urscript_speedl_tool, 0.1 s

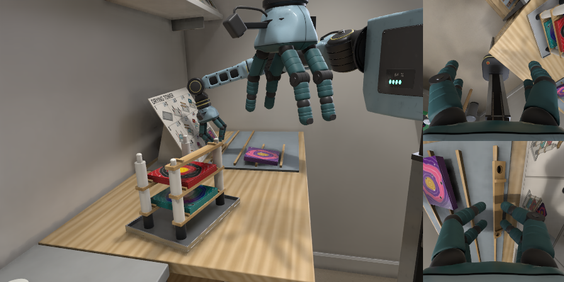R 0 296 1114, 28 95 -9, -92 30 27, 23, tips 18 -20 131, 19 20 131, -19 20 131, -19 -20 131. L 103 69 423, 0 100 0, -40 0 92, 112, tips 19 66 131, 19 -66 131, -19 -66 131, -19 66 131. Base. Camera 372, -2 26 96, 100 6 0

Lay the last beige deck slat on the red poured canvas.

speedl(in_tool([0.000, 0.000, 0.000, 0.00, 0.00, 0.00]), a=5) # right
rq_move(202) # right
set_thumb([0.000, 0.000, 0.000]) # right
set_index([0.000, 0.000, 0.000]) # right
set_middle([0.000, 0.000, 0.000]) # right
set_ring([0.000, 0.000, 0.000]) # right
speedl(in_tool([0.000, 0.000, 0.000, 0.00, 0.00, 0.00]), a=5) # left
rq_move(0) # left
set_thumb([0.000, 0.000, 0.000]) # left
set_index([0.000, 0.000, 0.000]) # left
set_middle([0.000, 0.000, 0.000]) # left
set_ring([0.000, 0.000, 0.000]) # left
set_base([0.000, 0.000, 0.00])
